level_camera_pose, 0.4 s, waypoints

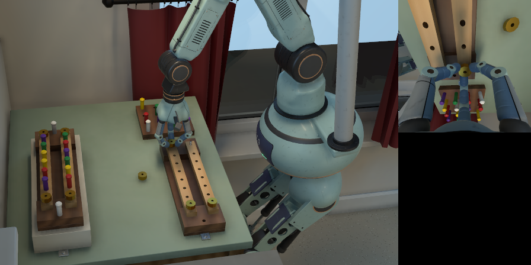R -21 1086 1445, 0 100 0, -94 -1 33, 18, tips 0 -17 145, 16 9 145, -15 7 146. Base. Camera 1155, 3 59 81, 100 -5 0
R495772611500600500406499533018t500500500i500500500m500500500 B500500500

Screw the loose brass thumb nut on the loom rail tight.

R494771611499600500462500593004t500516491i481488488m523490486
